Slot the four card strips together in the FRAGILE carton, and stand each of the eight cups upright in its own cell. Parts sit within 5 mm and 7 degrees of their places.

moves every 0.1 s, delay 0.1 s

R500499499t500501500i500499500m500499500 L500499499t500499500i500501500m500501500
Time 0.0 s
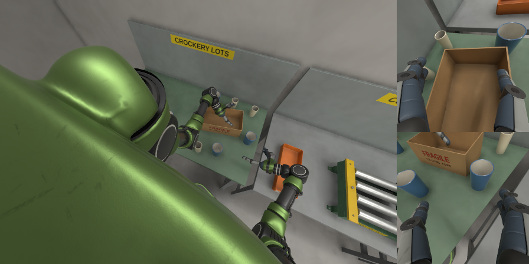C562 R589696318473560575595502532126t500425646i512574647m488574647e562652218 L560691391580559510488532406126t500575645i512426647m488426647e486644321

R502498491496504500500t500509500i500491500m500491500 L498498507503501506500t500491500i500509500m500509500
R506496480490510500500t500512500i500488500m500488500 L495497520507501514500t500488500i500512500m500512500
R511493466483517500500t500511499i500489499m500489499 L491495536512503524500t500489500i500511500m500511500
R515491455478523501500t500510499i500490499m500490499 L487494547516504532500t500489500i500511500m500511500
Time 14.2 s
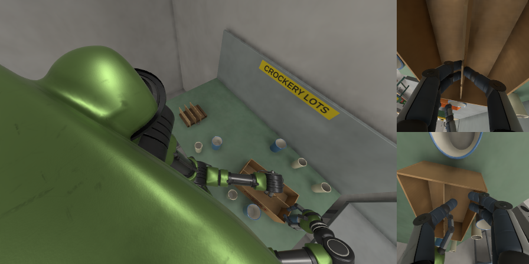C562 R615696242483597519452508413020t500481646i512518646m488518646e530652201 L603707267515594469570512570000t500508644i512494646m488494646e496651280

R505512537496519518500 L499507499
R503509527496514513500
R501505516
R499502507499504503500
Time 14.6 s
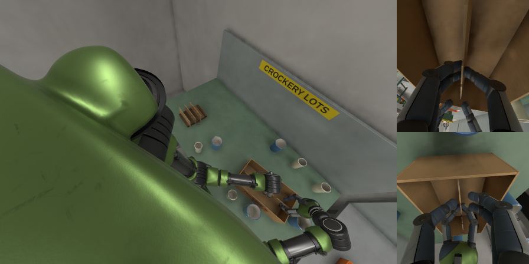C562 R617700253468593518436493423020t500481646i512518646m488518646e541654201 L603710266515594469570512570000t500508644i512494646m488494646e496651280

R499500502
hold
hold
hold
hold
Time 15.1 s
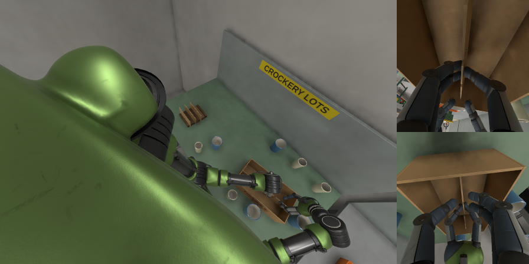C562 R617700254467592519434492425020t500481646i512518646m488518646e542654202 L603710266515594469570512570000t500508644i512494646m488494646e496651280

hold
R498499501 L498500502
R497499501
Lt500482491i500518491m500518490
R498499500
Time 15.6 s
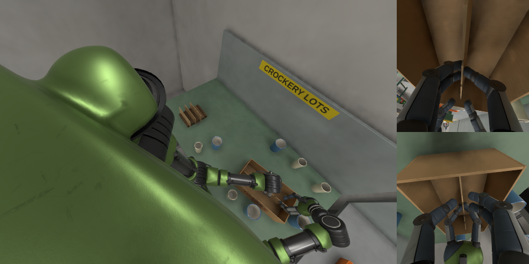C562 R617700254467592519435492425020t500481646i512518646m488518646e542654202 L603710267515594469570512570000t500508644i512494646m488494646e496651280

L498500500500501500500
hold
hold
L499500500
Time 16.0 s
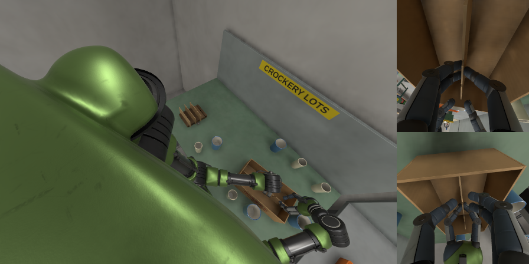C562 R617700254467592519435492425020t500481646i512518646m488518646e542654201 L603710267515594469571512570000t500508644i512494646m488494646e496651280

R499502500
R498507500
R498513500
R498518500
R498520500
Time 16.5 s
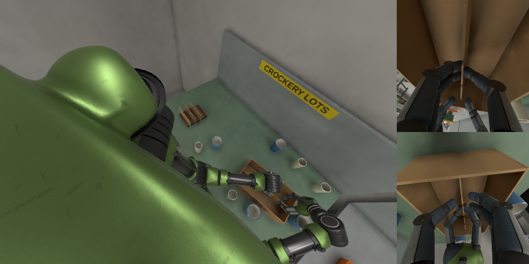C562 R617702254467593519435492425020t500481646i512518646m488518646e542654201 L603710267515594469571512570000t500508644i512494646m488494646e496651280

R499519500
R499516499500500500500
R499511500
hold
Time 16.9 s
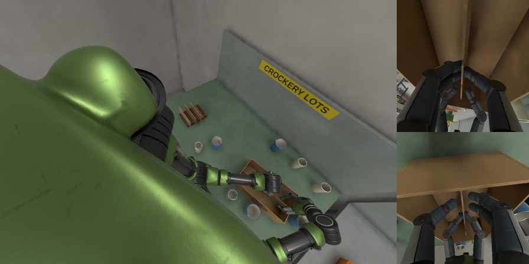C562 R617708254467592519435492425020t500481646i512518646m488518646e542654201 L603710267515594469571512570000t500508644i512494646m488494646e496651280

R499503500
hold
hold
hold
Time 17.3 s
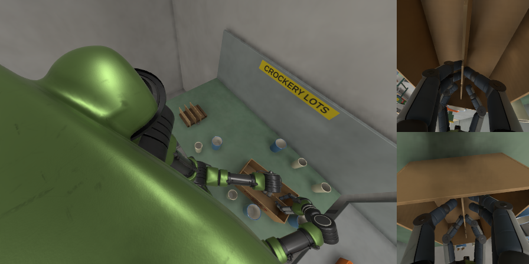C562 R616710254467592519435492425020t500481646i512518646m488518646e542654201 L603710267515594469571512570000t500508644i512494646m488494646e496651280

Rt500504500i500496500m500496500
Rt500505500i500495500m500495500
Rt500505500i500495500
Rt500505500i500495500m500495500
Rt500505500i500495500m500495500
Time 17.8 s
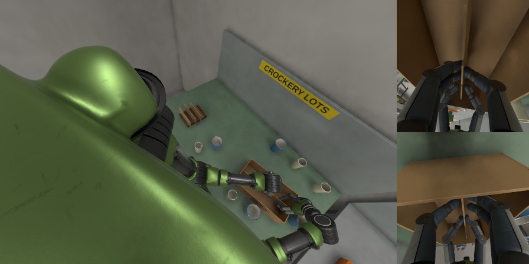C562 R617710254467592519435492425012t500485646i512514647m488514646e542654201 L603710267515594469571512570000t500508644i512494646m488494646e496651280

Rt500505500i500495500m500495500
Rt500505500i500495500m500495500
Rt500501500i500495500m500495500
Rt500502499i500499500m500499500
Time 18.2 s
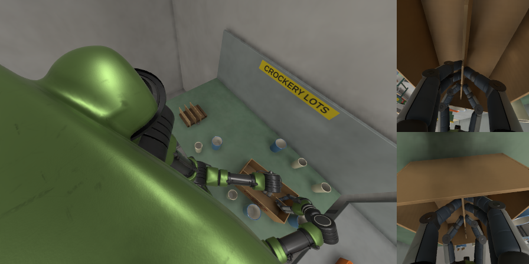C562 R617710254467592519435492425001t500490646i512508647m488509647e542654201 L603710267515594469571512570000t500508644i512494646m488494646e496651280

Rt500506497i500496498m500497498
Rt500511495i500494497m500494497
Rt500511494i500493496m500493496
Rt500511495i500492496
Rm500493497
hold
Rt500510496
hold
Lt500491496i500509496m500509496
Lt500499500i500501500m500501500
Lt500501500i500499500m500499500
Lt500503500i500497500m500498500
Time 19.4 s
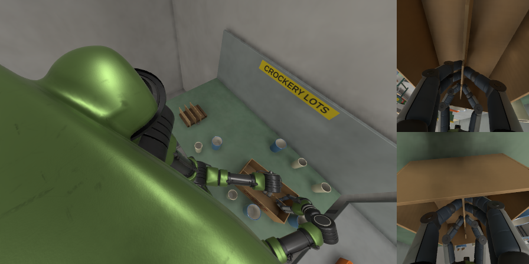C562 R616710254467592519435492425000t500492645i512507646m488507646e542654201 L603710267515594469571512570000t500509645i512493647m488493647e496651280

L499496500t500504499i500497499m500497499
L499489500t500505500i500494500m500494500
L498477501500498499500
L495466504499494499500t500502501
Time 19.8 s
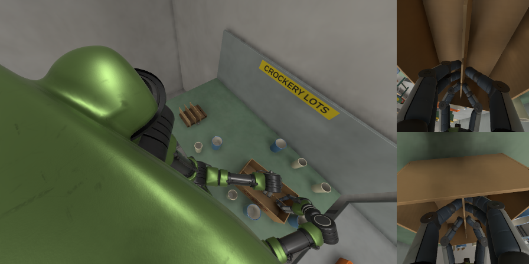C562 R616710254467592519435492425000t500492645i512507646m488507646e542654201 L603708267515594469571512570008t500514644i512488646m488488646e496651280

L489462511499486497500t500501501
L482467520498475495500
L474478530498462493500
L468487538497452492500
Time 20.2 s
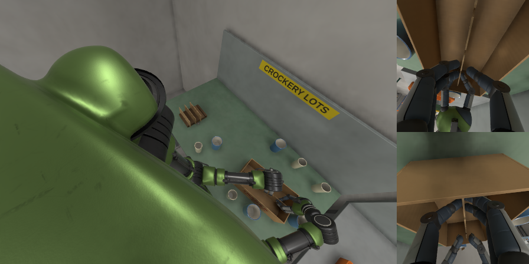C562 R616710254467592519435492425000t500492645i512507646m488508646e542654201 L600698271523593471558511581012t500515645i512486647m488486647e492652281

L464493544496444490500
L462495547494441489500
R499499500 L461497549492439487500
L460497550489439486500
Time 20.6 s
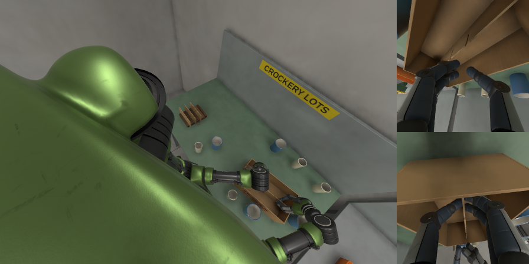C562 R617710254467592519435492425000t500492645i512507646m488508646e542654201 L590695284546588487505512599012t500515645i512486647m488486647e479654282

L460498551485440486500
L460498552481441487500
L460498553477442489500
L459498553474443491500
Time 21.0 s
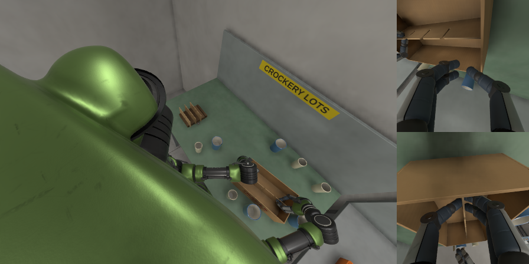C562 R617710254467592519435492425000t500492645i512507646m488508646e542654201 L578695301560579508448532579012t500515645i512486647m488486647e469654283

L460498553472443491500
L459498553471444491500
L460498552472444490500
L460498552472444489500
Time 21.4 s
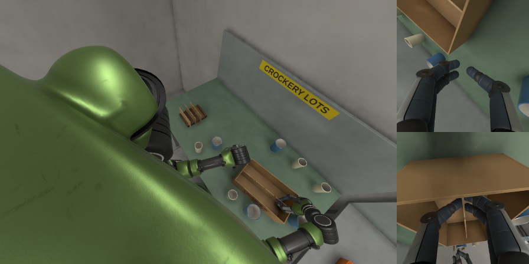C562 R617710254467592519435492425000t500492645i512507646m488508646e542654201 L566694318559578521420555523012t500515645i512486647m488486647e464654281

L460499552473444487500
L460500553474444486500
L460500553475444485500
L460500553476444484500
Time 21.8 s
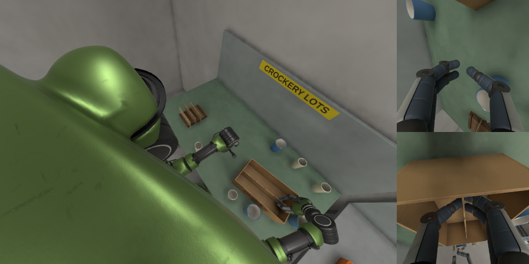C562 R617710254467592519435492425000t500492645i512507646m488508646e542654201 L553694334553578533434563458012t500515645i512486647m488486647e463654278

L460500553477443482500
L460500553478443481500
L460501553479443479500
L460501552480444478500
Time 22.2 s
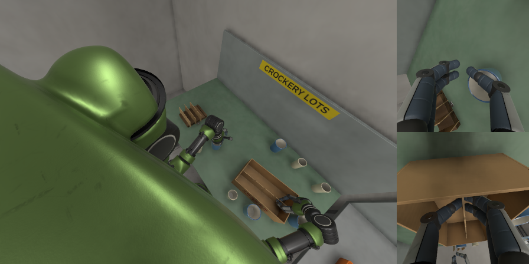C562 R617710254467592519435492425000t500492645i512507646m488508646e542654201 L541694351545578544486554417012t500515645i512486647m488486647e465654275

L460502552481444477500
L461501552482444476500
Rt500509496m500492496 L461502553482443478500
L462502553481443481500
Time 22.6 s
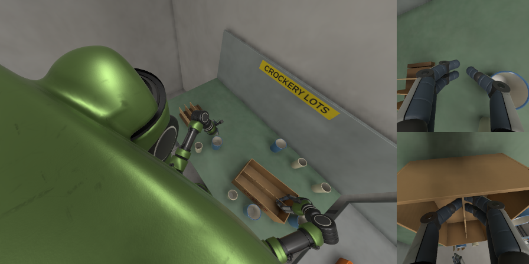C562 R617710254467592519435492425000t500492645i512507646m488508646e542654201 L529695368535578551549532419012t500515645i512486647m488486647e467654274

L463502552480442485500
L464502551478442489500
L465501550479441492500
L466501550480440496500
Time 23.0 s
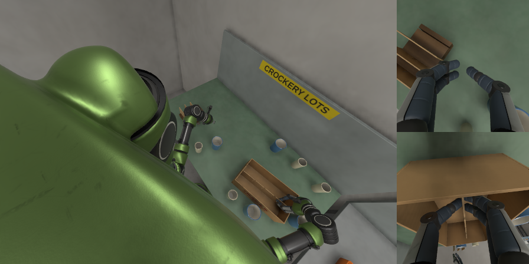C562 R617710254467592519435492425000t500492645i512507646m488507646e542654201 L517696385515586549592506461012t500515645i512486647m488486647e470654280

L467501548483440499500
L468501547486442501500
L472501543490447503500
L476501537493454503500
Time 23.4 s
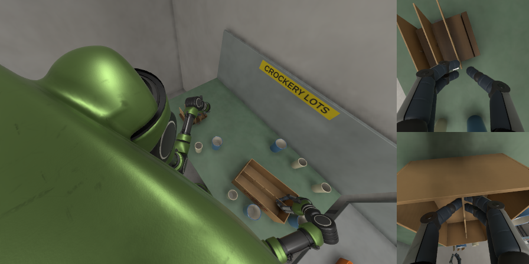C562 R617710254467592519435492425000t500492645i512507646m488507646e542654201 L505697400489594533597503523012t500515645i512486647m488486647e474653292

L483500527496466503500
L489499515498479502500
hold
hold
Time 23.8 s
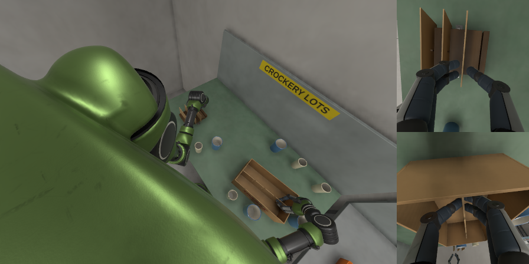C562 R617710254467592519435492425000t500492645i512507646m488507646e542654201 L500697408477595521583508555012t500515645i512486647m488486647e476652303

hold
L500499499
hold
hold
hold
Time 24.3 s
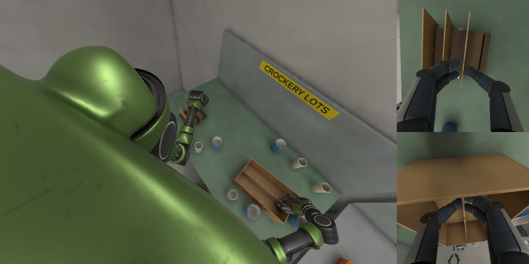C562 R617710254467592519435492425000t500492645i512507646m488507646e542654201 L499697409476595521582508557012t500515645i512486647m488486647e477651303

L500499498
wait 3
L500500499
hold
hold
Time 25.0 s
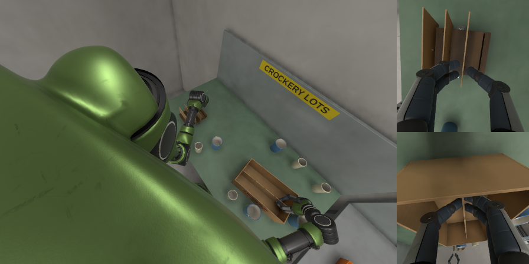C562 R617710254467592519435492425000t500492645i512507646m488507646e542654201 L499697408476595521582508557012t500515645i512486647m488486647e477652303

L499506499t500502500i500498500m500498500
L499513498
L499520498t500502500i500498500m500498500
L499523498
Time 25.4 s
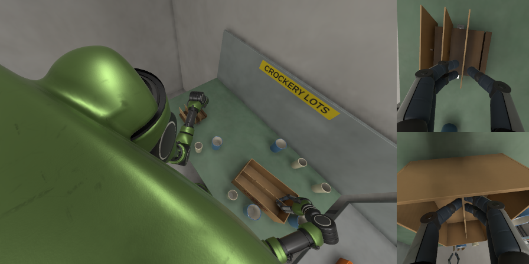C562 R617710254467592519435492425000t500492645i512507646m488507646e542654201 L499700408476595521582508557016t500517645i512484647m488484647e476652303

L499523498
L499520498
L499515499
L499510499
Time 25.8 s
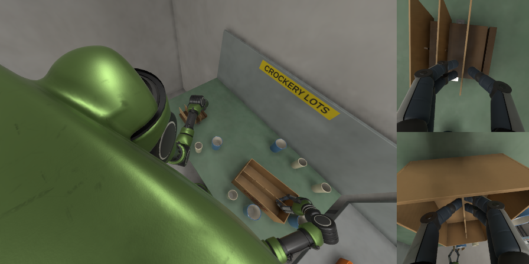C562 R617710254467592519435492425000t500492645i512507646m488507646e542654201 L499707408476595521582508557017t500518645i512484647m488484647e476652302

Ri500491496m500492497
hold
hold
L500500499
hold
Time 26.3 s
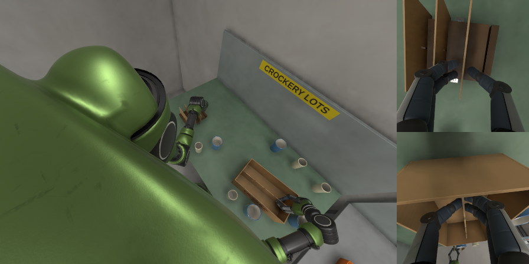C562 R617710254467592519435492425000t500492645i512507646m488507646e542654201 L499709408476595521582508557017t500518645i512484647m488484647e476652302

hold
Lt500496500i500504500m500504500
Lt500495500i500505500m500505500
Lt500495500i500505500m500505500
Lt500495500i500505500m500505500
Lt500495500i500505500m500505500
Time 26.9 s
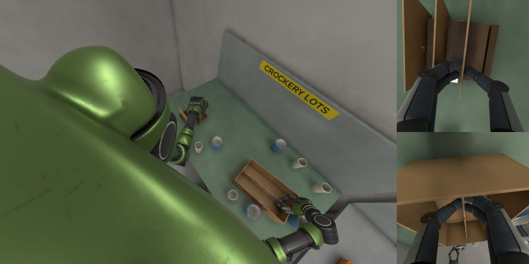C562 R617710254467592519435492425000t500492645i512507646m488507646e542654201 L499709408476595521582508557008t500513645i512488647m488488647e476652302

Lt500495500i500505500m500505500
L499498499t500495500i500506500m500505500
L499492499t500496498i500504498m500504498
L499485499t500487493i500510495m500510495
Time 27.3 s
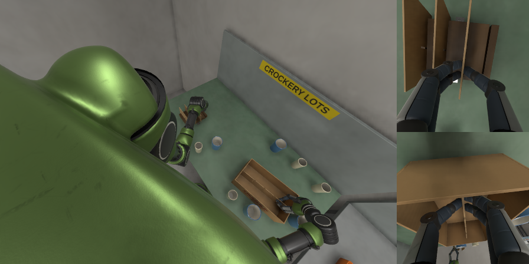C562 R617710254467592519435492425000t500492645i512507646m488507646e542654201 L499709408476595521582508557000t500509646i512492647m488492647e476652302

L500472499t500480487i500516491m500516491
L501460498t500479487i500517491m500516491
L505445492500502500500t500479488i500517491m500517491
L510437482500504501500m500517492
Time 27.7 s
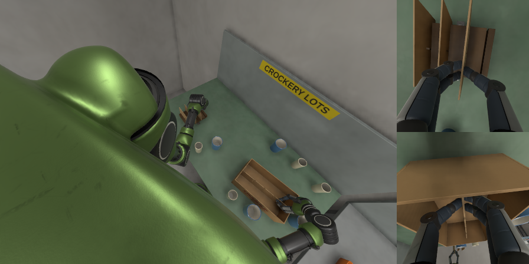C562 R617710254467592519435492425000t500492645i512507646m488507646e542654201 L499702408476595521582508557000t500507644i512493646m488493646e476652302

L520444464500508501500t500480489
L529458447499512501500
L537475435499515501500
L540487429499517501500
